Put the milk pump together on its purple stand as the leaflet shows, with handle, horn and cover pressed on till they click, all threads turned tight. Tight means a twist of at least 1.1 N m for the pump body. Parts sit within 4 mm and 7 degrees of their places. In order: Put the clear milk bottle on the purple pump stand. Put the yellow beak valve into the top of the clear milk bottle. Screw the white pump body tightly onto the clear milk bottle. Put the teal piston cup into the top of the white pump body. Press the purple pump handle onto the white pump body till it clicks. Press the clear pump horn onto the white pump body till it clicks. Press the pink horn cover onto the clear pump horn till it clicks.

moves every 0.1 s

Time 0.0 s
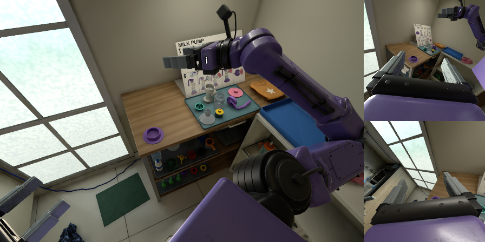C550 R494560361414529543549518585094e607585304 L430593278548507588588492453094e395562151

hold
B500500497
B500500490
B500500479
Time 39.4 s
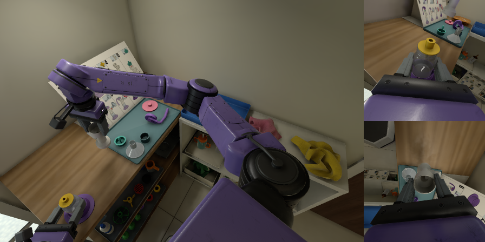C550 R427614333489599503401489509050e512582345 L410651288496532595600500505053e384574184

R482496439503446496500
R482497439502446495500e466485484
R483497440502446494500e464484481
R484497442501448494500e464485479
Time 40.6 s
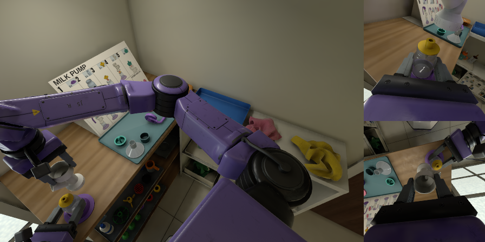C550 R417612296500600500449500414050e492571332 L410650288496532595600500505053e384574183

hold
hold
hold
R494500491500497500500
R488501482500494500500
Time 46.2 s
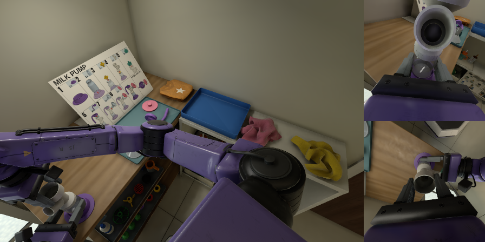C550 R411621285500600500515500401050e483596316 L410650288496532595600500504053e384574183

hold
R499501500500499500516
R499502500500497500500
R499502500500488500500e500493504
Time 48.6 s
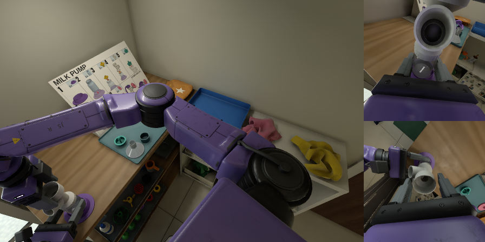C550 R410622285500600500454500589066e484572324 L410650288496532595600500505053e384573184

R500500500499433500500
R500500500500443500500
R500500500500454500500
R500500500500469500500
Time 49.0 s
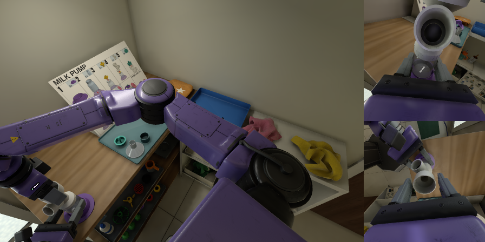C550 R410621285500600500408500539066e484569324 L410650288496532595600500505053e384573183

R500500500500482500472
hold
R499500501500498500500
hold
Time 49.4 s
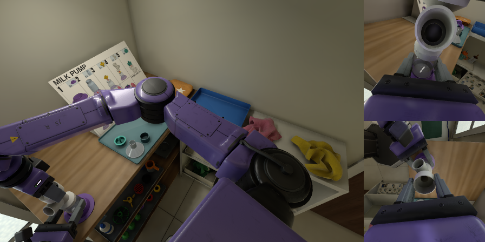C550 R410621285500600500404500529050e484568324 L410650288496532595600500505053e384573184

hold
hold
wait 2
R500500500500512500500
R500501501500525500500
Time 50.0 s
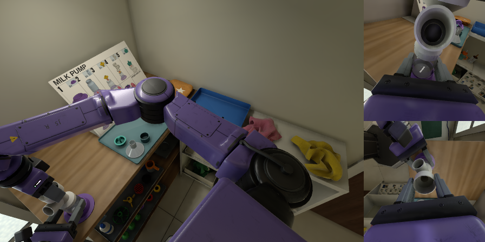C550 R410621285501600500405500531050e484568324 L410650288496532595600500504053e384573183

R500501501500542500500
R500501501500556500500e500512501
R500501501500566500500
R500501501500573500500
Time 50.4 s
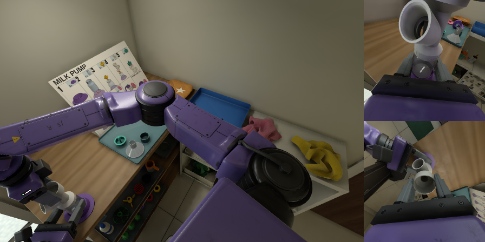C550 R410621285500600500438500578050e484571324 L410650288496532595600500504053e384573183

R500501501500576499500
R501501501500578499500e499517499 Le499501501
R501501501500578499500
R501501501500578499500
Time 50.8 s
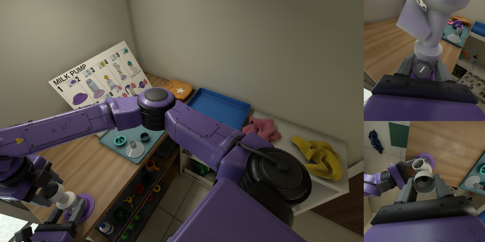C550 R410622285499600500513500599050e484576324 L410650288496532595600500504053e384573183

R501501501500578499500
R502501500500578499500
R502501500500579499500
R502501500499579499500e497520494
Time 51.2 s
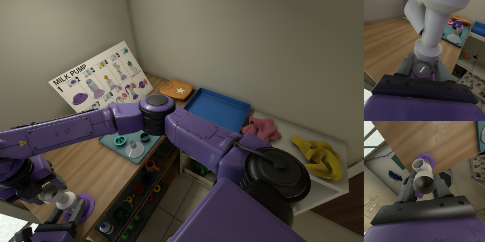C550 R410622285499600501581500559050e484580324 L410650288496532595600500504053e384573183

R502501500499579499500
R502501499499578499500 L499502500
R501501499498574499500
R501501499498568499500
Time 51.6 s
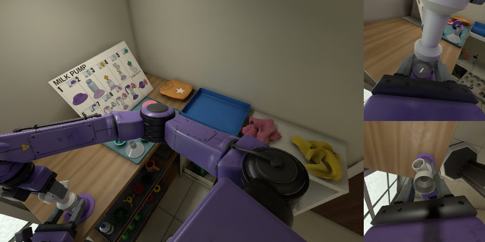C550 R411622286499600502599501483050e484586322 L410650288496532595600500504053e384574183

R501501499498557499500
R501501499498546499500
R501501498498535499500
R500501498498528499500
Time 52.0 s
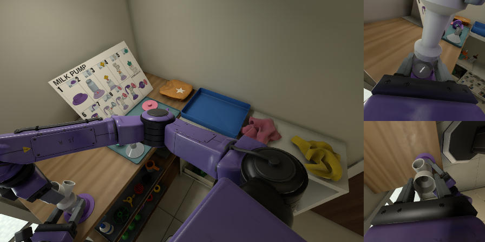C550 R411622286499600501579501439050e483590321 L410650288496532595600500504053e384573183

R500501498498524499500
R500501498498522499500
R500500498498521499500
R500500498498521499500
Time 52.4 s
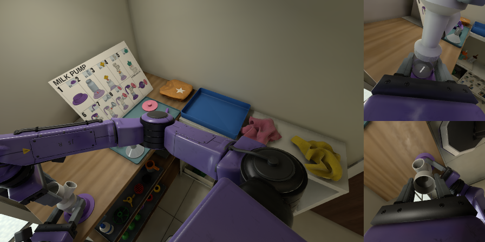C550 R411622285500600502563501422050e483591320 L410650288496532595600500504053e384573183

R500500498498520500500
R500501499498520500500
R500501499498518500500
R500501499498517500500
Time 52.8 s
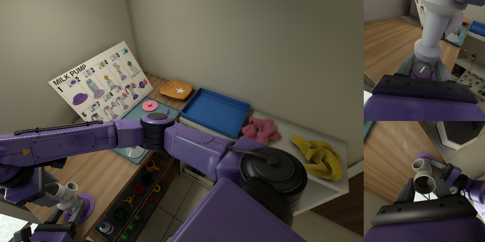C550 R411622285500600502550501414050e483592319 L410650288499532595600500502053e384573183

hold
R500501499498510500500
R500500500500498500500 L499500500500500500500
R499500500500497500500
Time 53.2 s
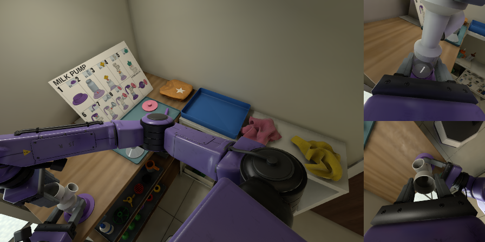C550 R411622285500600502545501410050e483593319 L411650288499533595600500501053e384573183

hold
L500500500
hold
hold
R500500500500500500500
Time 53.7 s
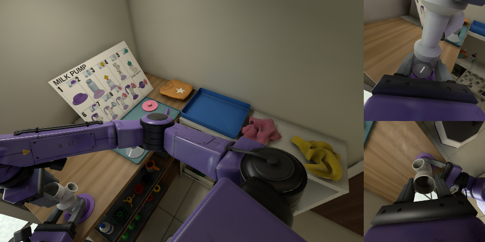C550 R411622285500600502546501411050e483592319 L410650288498533595600500502053e384573183

R500500500500501500500
hold
R500500500500501500518 L501500500500501500519
L500500500500500500500
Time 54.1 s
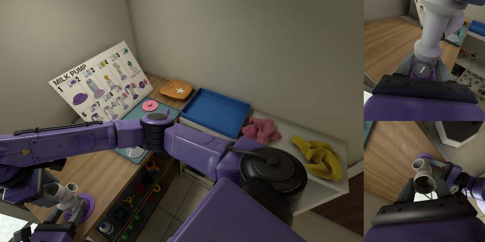C550 R411622285500600502545501411062e483592319 L411650288499532595600500501070e384573183

L500500500
hold
L500499497
L500495489
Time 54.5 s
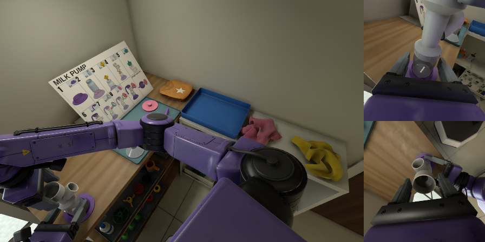C550 R411622285500600502544501410068e483592319 L411650287499532595600500501072e384573182

L500491479
L500485469
R501500500 L499483465
L500482467
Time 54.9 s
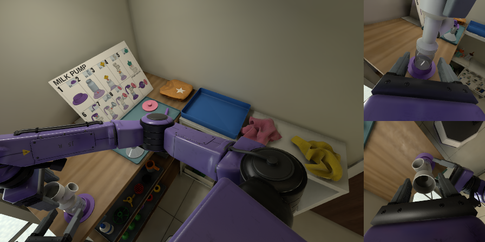C550 R411622285500600502544501410068e483592319 L411647280499533595600500501072e385571172

L500484473
L501489483
hold
hold
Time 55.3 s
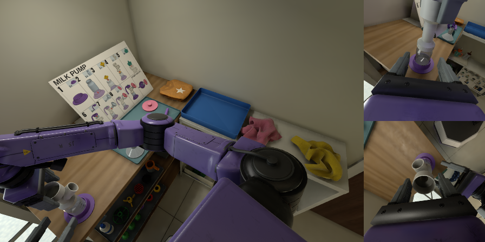C550 R411622285500600502544501410068e483592319 L411643273499532595600500501072e389570162

hold
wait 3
L500499499
R500499499 L501499497
hold
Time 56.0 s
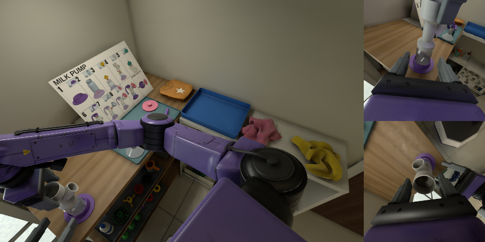C550 R411622285500600502544501410068e483592319 L411643272499532595600500501072e389570161

hold
hold
hold
R500490501
R500478501
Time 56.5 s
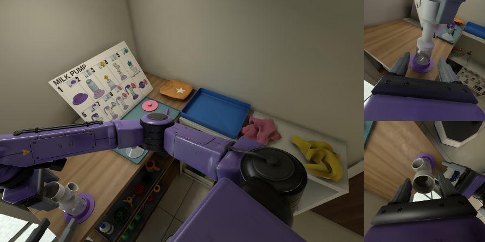C550 R411622285500600502544501410068e483592319 L411643272499532595600500501072e389571160

R500465501
R501457501
R504456504503498500500e499462507
R508458510507495500500e502457510 L501500499502500500500
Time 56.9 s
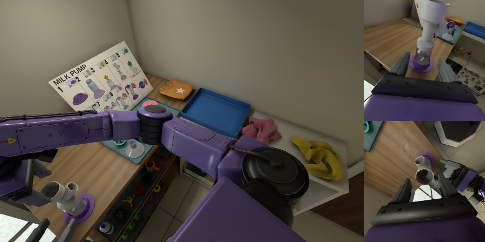C550 R411610285500600502545502411068e482584320 L411643272499532595600500501072e389571160

R516465522513490500500e510456518 L503503494509500498500
R525471534519485499500e521452525 L507505488518499497500
R537477549526479496500 L515504485526496497500
R547481561530475492500 L524500486530493499500
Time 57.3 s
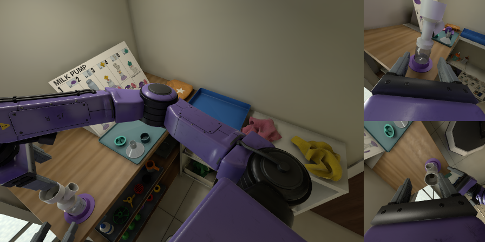C550 R417601294499598519556516419068e486570326 L412644270498519598600498502072e389576160

R555486569532474487500 L536493497531488501500
R560489574531475482500 L545487511529483503504
R562492575528478478500 L551484531523479501500e506575563
R563494575525480475500 L553483548515477497508e516578572
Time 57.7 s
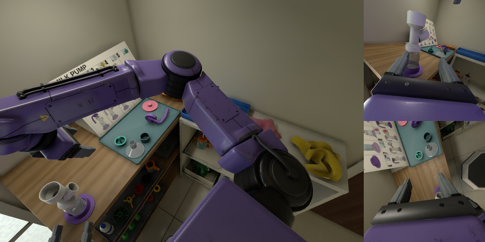C550 R433597315502587550578530445068e501555336 L424641272485489598599499515076e388592173

R564495574521482472500 L551485563505478492500e524570577
R565496572518484470500 L547487574496482488500e529555581
R565497571513486468500 L540491582484488485500e527530581
R565499569509488466500 L535495588474495482500e520505578
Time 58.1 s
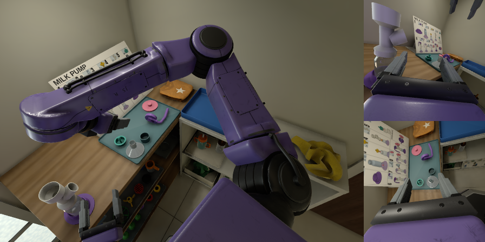C550 R449596335512574566591518463068e517545340 L436637289466486593594491533084e395611196

R560500564505490466500 L527499591466501481500e514484573
R554501557501492468500 L520501592461506481500e512471568
R543502545499494474500 L508502591457508482500e511463562
R532502533498496480500 L497503588455509485500e514459558
